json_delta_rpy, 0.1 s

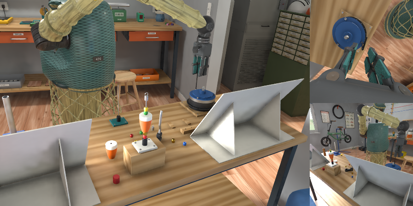R 606 373 179, 1 0 -100, -100 -1 -1, 31. Camera 1502 -578 613, -72 54 -44, 58 81 5

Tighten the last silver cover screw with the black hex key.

{"arm": {"position": {"x": 1.0, "y": -5.9, "z": 6.7}, "rotation": {"roll": 0.0, "pitch": 0.0, "yaw": 11.4}, "grip": 0.60}}
